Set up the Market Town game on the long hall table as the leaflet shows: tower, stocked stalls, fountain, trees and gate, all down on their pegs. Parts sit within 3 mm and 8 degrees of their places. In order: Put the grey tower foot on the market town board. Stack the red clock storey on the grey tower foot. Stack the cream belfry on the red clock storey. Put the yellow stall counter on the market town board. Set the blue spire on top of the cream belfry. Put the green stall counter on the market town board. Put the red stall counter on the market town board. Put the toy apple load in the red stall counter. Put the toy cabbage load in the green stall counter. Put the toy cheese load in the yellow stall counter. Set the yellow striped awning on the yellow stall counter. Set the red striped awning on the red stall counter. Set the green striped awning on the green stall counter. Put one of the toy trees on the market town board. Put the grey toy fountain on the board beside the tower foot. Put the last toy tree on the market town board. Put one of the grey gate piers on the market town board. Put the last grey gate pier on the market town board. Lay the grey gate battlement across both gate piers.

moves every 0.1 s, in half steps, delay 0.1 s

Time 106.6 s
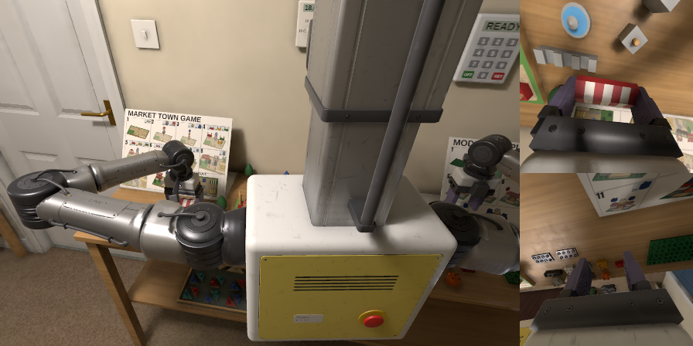C534 R648636409500600500598500482052e683606337 L444651427500600500401500517084e382601370

L618458519
L622466520e563464617
L624474518e576464614
L621484519e587468608
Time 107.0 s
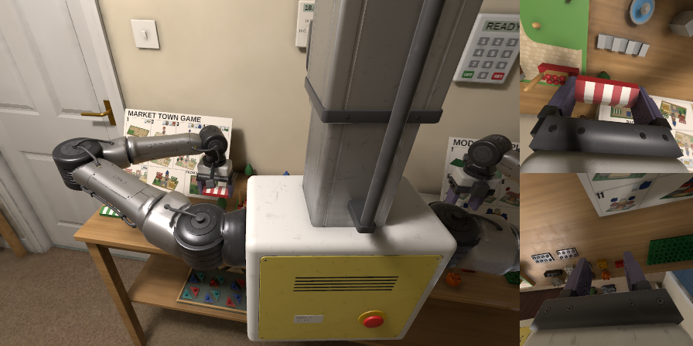C534 R648636409500600500598500482052e683606337 L470642431499600500401499517084e393594395

L614494518e587478595
L583508513e565490566
L552516507
L523512504
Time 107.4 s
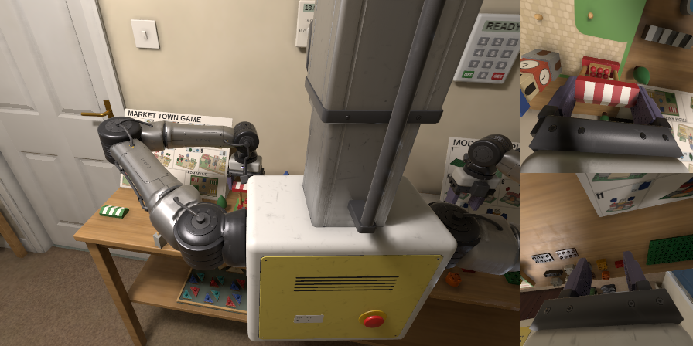C534 R648635409500600500598500482052e683606337 L491642435500600500401500517084e410589415

hold
hold
hold
L501508498
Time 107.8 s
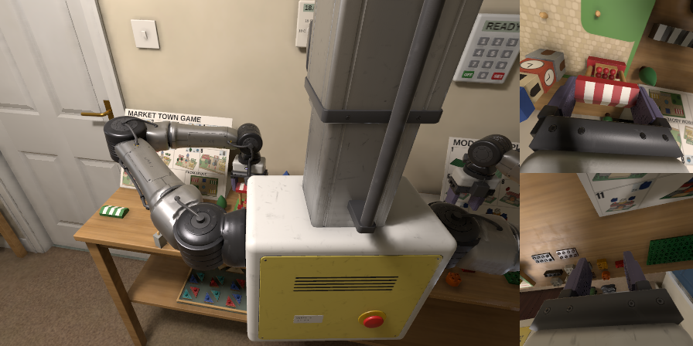C534 R648636409500600500598500482052e683606337 L492643435500600500401500517084e413589418

L503514500
L503516500500498500500
L500516500
L500514500
